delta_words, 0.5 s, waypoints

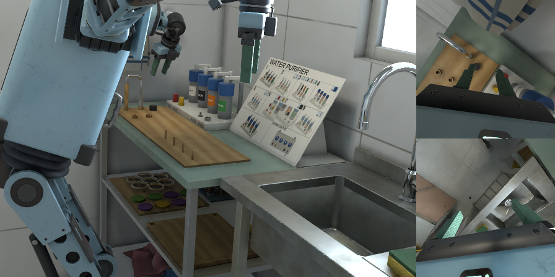R 96 190 1141, -1 100 0, 19 0 98, 110. L -169 382 2173, -29 92 27, 67 -1 75, 48. Base. Camera 543, 2 28 96, 100 -6 0

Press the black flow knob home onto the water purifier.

R near 1 tipaway 0 L left 14 down 70 near 17 ccw 23 tipleft 1 B500501500
